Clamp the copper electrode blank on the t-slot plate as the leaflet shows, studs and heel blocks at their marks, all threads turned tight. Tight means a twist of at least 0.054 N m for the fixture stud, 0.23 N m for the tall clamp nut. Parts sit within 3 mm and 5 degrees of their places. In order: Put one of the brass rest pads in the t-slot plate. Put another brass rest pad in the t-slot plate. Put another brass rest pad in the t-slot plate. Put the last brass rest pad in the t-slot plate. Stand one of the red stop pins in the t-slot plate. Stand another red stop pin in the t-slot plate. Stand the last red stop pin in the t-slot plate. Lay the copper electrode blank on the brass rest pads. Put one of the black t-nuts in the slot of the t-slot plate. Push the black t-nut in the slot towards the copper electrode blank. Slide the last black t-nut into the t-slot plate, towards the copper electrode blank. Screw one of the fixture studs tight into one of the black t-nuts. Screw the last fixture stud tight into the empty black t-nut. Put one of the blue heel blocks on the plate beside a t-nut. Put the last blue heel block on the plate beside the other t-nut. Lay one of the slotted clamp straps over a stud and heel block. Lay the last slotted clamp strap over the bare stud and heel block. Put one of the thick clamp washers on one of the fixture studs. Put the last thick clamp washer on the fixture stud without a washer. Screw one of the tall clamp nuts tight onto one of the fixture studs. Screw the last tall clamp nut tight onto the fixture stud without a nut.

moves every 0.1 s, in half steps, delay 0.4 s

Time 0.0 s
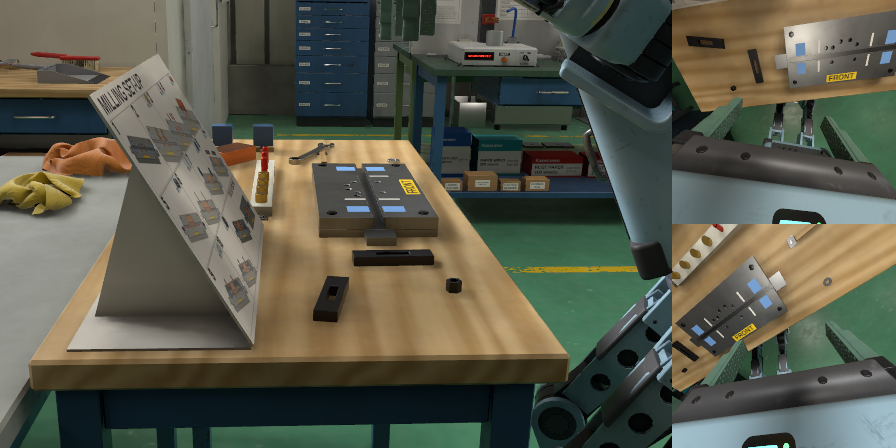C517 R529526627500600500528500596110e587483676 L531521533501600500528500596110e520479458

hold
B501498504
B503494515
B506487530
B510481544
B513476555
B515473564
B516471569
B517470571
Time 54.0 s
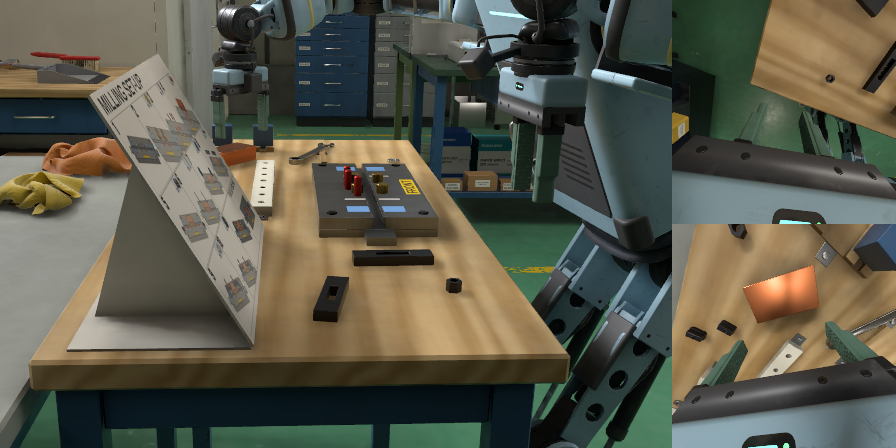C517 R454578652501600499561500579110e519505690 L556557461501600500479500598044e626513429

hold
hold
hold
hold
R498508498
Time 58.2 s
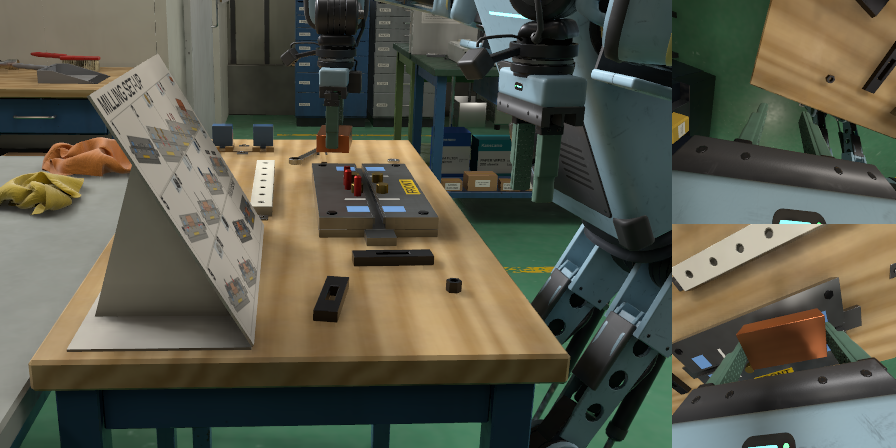C517 R505569596500600501505499600100e509497673 L556557461501600500479500598044e626513429

R518506480
R506510494500498498500
R500504500
hold
hold
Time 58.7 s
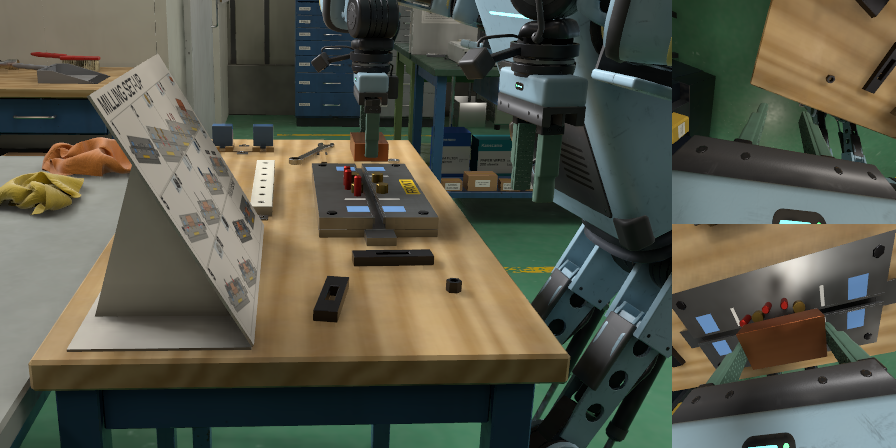C517 R518570581500600500493500600100e502495655 L556557461501600500479500598044e626513429

hold
hold
R502496502
R502504502500500502500
R502512500
R500516498
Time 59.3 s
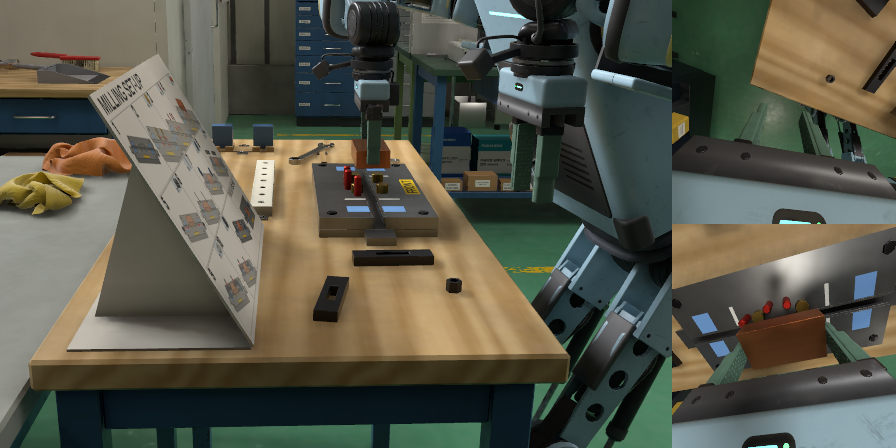C517 R519572581501600500493500600100e501496654 L556557461501600500479500598044e626513429

R500512498
R500506498
R500502498
R500498498
hold
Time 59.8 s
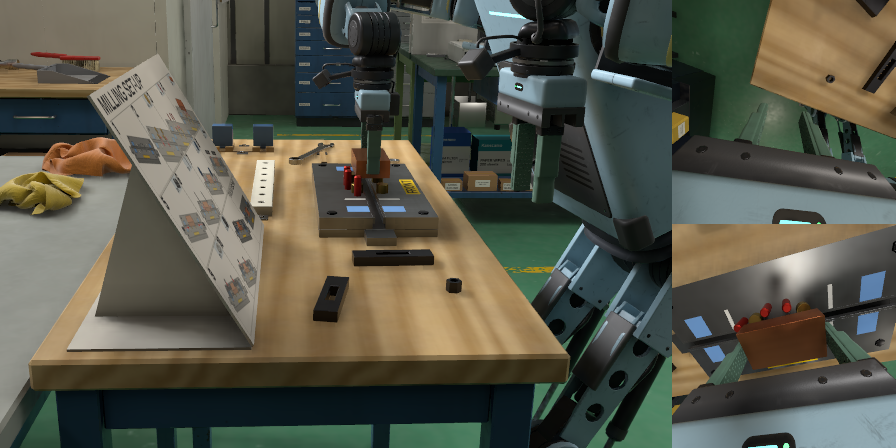C517 R518577581500600500493500600100e501499653 L556557461501600500479500598044e626513429

R500500500500500500510
hold
hold
hold
hold
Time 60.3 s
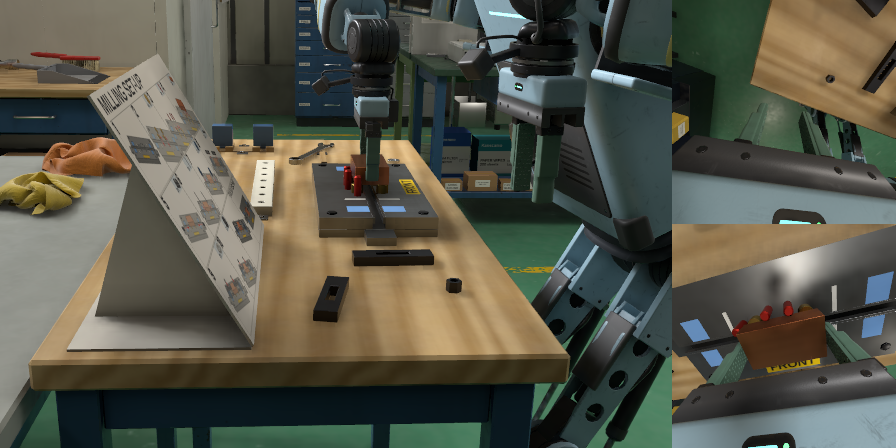C517 R518579581500600500493500600100e500500652 L556557461501600500479500598044e626513429

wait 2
R500488500
R500476500
R500468500500504500500e504476508
R496466504500510500460e506476512
R484472510500524500460e508482520
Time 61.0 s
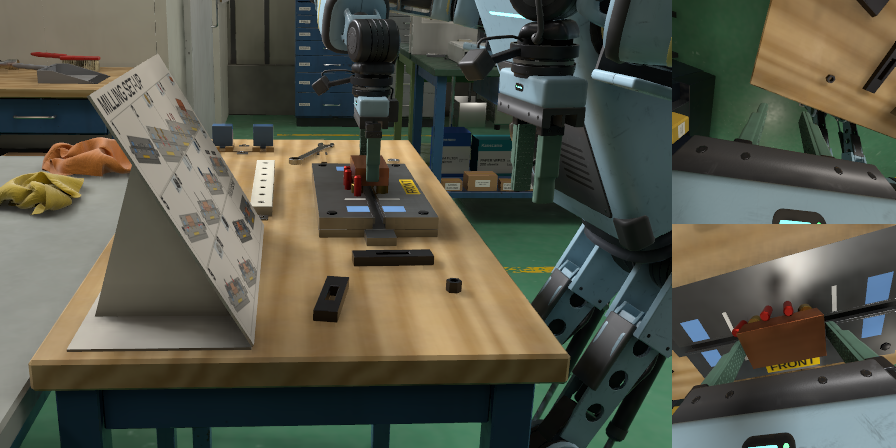C517 R518579581500600500493500600110e500501652 L556557461501600500479500598044e626513429

R470482519500540500460e511488526
R455494529500554500460
R443498537500562500460
R433500546500568500465
R427502550500574500500
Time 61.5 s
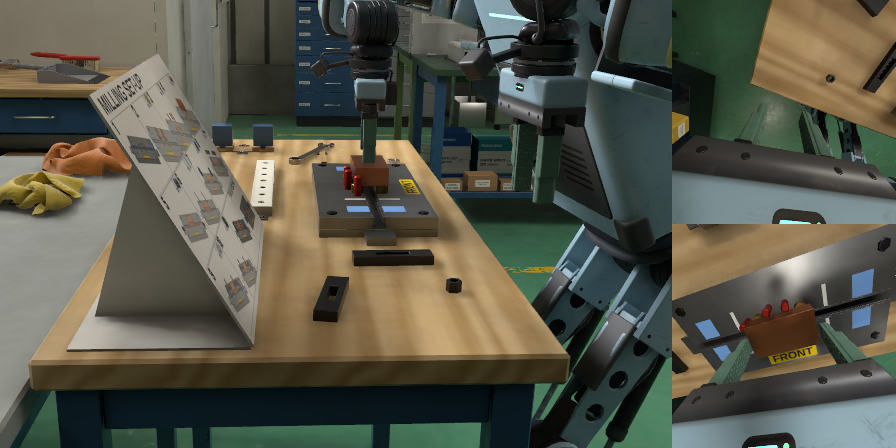C517 R517571582500600500502500600088e502496655 L556557461501600500479500598044e626514429

R423506552500580500500e517504540
R421506552500584502500e517502536
R423506550500588502500e515504532
R423506550500590502500e511508522
R423510552500592500500e508512520
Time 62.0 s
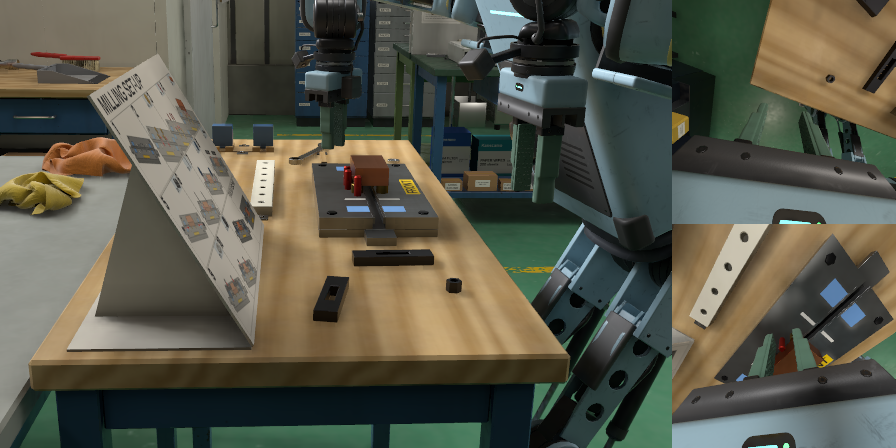C517 R501571592500600500559500581024e506497667 L556557461501600500479500598044e626513429

R423510550500592500500e506508514
R425514550500592500500e502506506
R425512550500592502500e500506502
R425514550500588502500e496510496
R423514550500584502500
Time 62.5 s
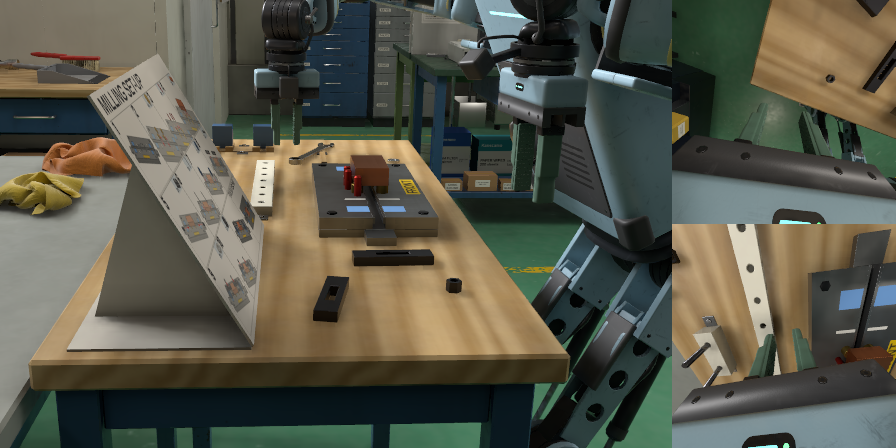C517 R479573606500600500600500510024e509499675 L556557461501600500479500598044e626513429

R423518550500580500500
R427520550500576500500
R433518546502570502500
R443518537502562502500
R457520529500552502500
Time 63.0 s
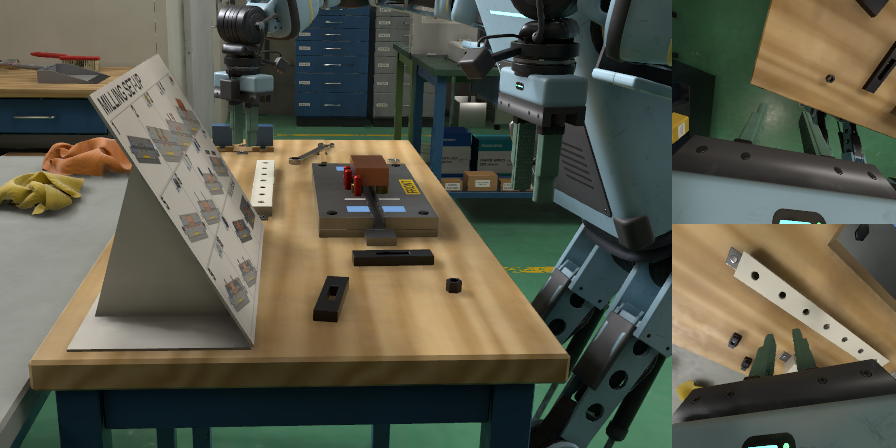C517 R458577619500600499573500432024e509501675 L556557461500600500479500598044e626513429

R468520519500542502500
R484520510500526500500
R494518504500510500500
R498512500
hold
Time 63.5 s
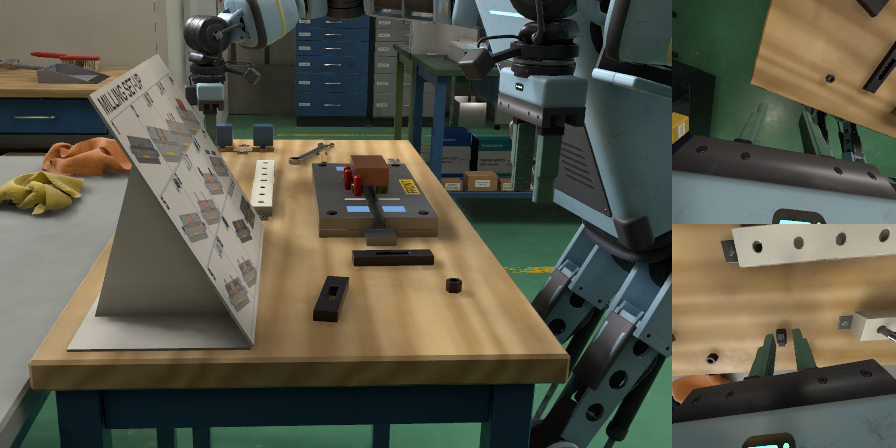C517 R442582630500600500523500403024e505507669 L556557461501600500479500598044e626513429

R500500500
hold
hold
R500508498
R500518496
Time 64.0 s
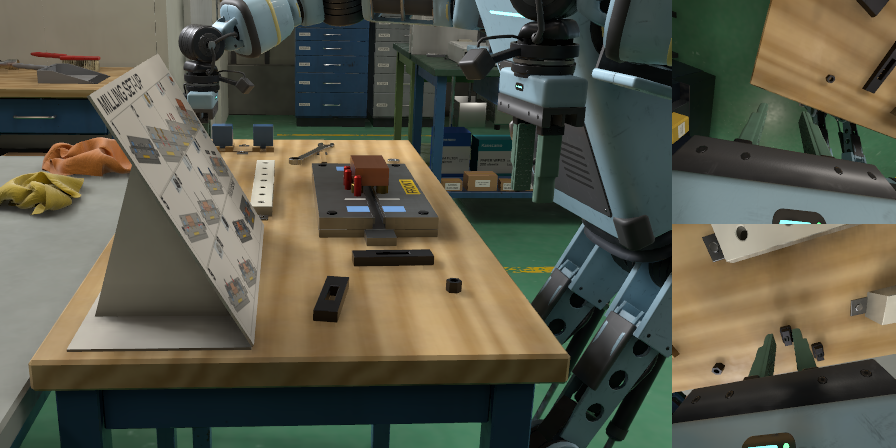C517 R439586631500600500507500400024e504509667 L556557461501600500479500598044e626513429

R500524498
R498522500e496504492
R498514500
R500502498500500500475
hold
hold
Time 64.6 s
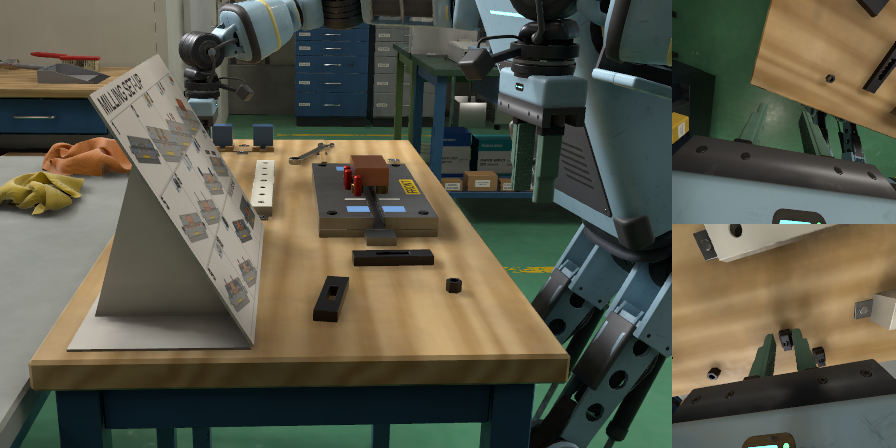C517 R439589631500600500507500400024e504511667 L556557461501600500479500598044e626513429

hold
hold
R500492500
R504484500500496500500
R518478500500484500500
R536478501500470500500
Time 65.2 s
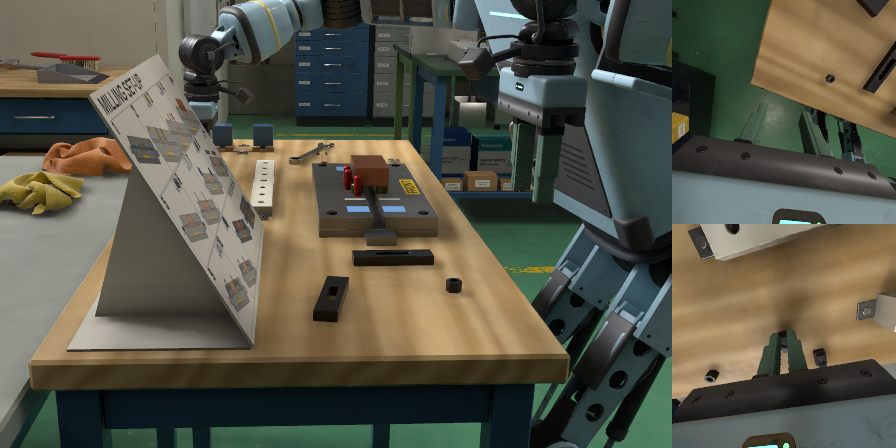C517 R439591631500600500507500400011e504511666 L556557461501600500479500598044e626513429

R560478503500458500500
R582478504500450500500
R600478504500444498500
R614480503500438498500
R620484503500434498500e554486565
